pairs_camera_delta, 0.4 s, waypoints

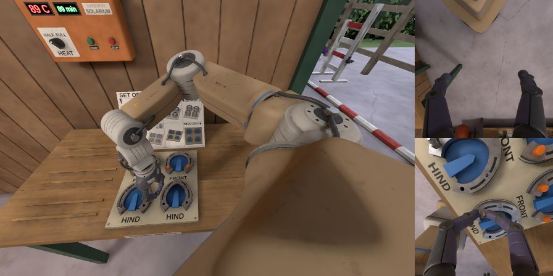R -184 198 547, 0 71 70, 39 -65 65, 9, tips 0 -15 145, 0 10 146. L -414 495 227, -1 72 70, 10 70 -71, 126, tips 0 74 147, 0 -73 147. Base. Head -56 44. Camera 610, 0 -72 -70

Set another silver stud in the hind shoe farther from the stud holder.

R: position x=-50 y=+24 z=-16 rotation rx=+0.0 ry=-17.5 rz=-16.6 grip=-9 thumb thumb_x=+0 thumb_y=+8 thumb_z=-4 index index_x=+0 index_y=-13 index_z=-6 | L: position x=+0 y=+1 z=+0 rotation rx=+0.1 ry=+0.0 rz=-0.1 thumb thumb_x=+0 thumb_y=+0 thumb_z=+0 index index_x=+0 index_y=+0 index_z=+0 | base forward=+0 left=+0 turn_left=+0.0
